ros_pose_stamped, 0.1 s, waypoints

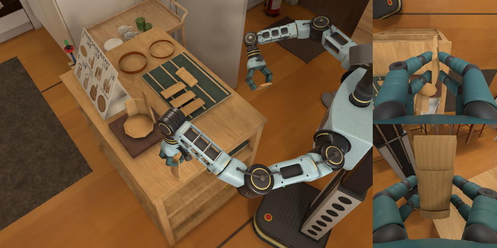R 431 -117 212, -59 60 -54, 71 71 0, 51, tips 19 -33 131, 19 34 131, -19 34 131, -19 -34 131. L 516 466 346, 1 4 -100, 35 93 4, 3, tips 18 10 131, 19 -9 131, -19 -10 131, -19 10 131. Base. Camera 162 868 1328, 33 -46 -82, -85 -53 -5
right_pose: {position: {x: 0.4308, y: -0.1174, z: 0.2121}, orientation: {x: -0.337, y: -0.811, z: -0.184, w: 0.441}}
right_gripper: {position: 0.0507}
right_thumb: {thumb_x: 0.0187, thumb_y: -0.0332, thumb_z: 0.1306}
right_index: {index_x: 0.0186, index_y: 0.0337, index_z: 0.1310}
right_middle: {middle_x: -0.0186, middle_y: 0.0340, middle_z: 0.1311}
right_ring: {ring_x: -0.0186, ring_y: -0.0339, ring_z: 0.1310}
left_pose: {position: {x: 0.5160, y: 0.4662, z: 0.3463}, orientation: {x: 0.180, y: 0.983, z: 0.022, w: 0.001}}
left_gripper: {position: 0.0033}
left_thumb: {thumb_x: 0.0183, thumb_y: 0.0104, thumb_z: 0.1306}
left_index: {index_x: 0.0186, index_y: -0.0092, index_z: 0.1309}
left_middle: {middle_x: -0.0186, middle_y: -0.0099, middle_z: 0.1309}
left_ring: {ring_x: -0.0186, ring_y: 0.0104, ring_z: 0.1311}
base: {forward: 0.0000, left: 0.0000, turn_left: 0.000}

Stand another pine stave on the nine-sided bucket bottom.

right_pose: {position: {x: 0.4318, y: -0.1170, z: 0.2117}, orientation: {x: -0.331, y: -0.815, z: -0.180, w: 0.439}}
right_gripper: {position: 0.0367}
right_thumb: {thumb_x: 0.0187, thumb_y: -0.0303, thumb_z: 0.1303}
right_index: {index_x: 0.0186, index_y: 0.0286, index_z: 0.1303}
right_middle: {middle_x: -0.0186, middle_y: 0.0277, middle_z: 0.1304}
right_ring: {ring_x: -0.0186, ring_y: -0.0274, ring_z: 0.1302}
left_pose: {position: {x: 0.5171, y: 0.4655, z: 0.3461}, orientation: {x: 0.182, y: 0.983, z: 0.021, w: 0.002}}
left_gripper: {position: 0.0000}
left_thumb: {thumb_x: 0.0185, thumb_y: -0.0060, thumb_z: 0.1233}
left_index: {index_x: 0.0196, index_y: 0.0176, index_z: 0.1141}
left_middle: {middle_x: -0.0176, middle_y: 0.0103, middle_z: 0.1207}
left_ring: {ring_x: -0.0176, ring_y: -0.0105, ring_z: 0.1208}
base: {forward: -0.0001, left: 0.0888, turn_left: -0.158}
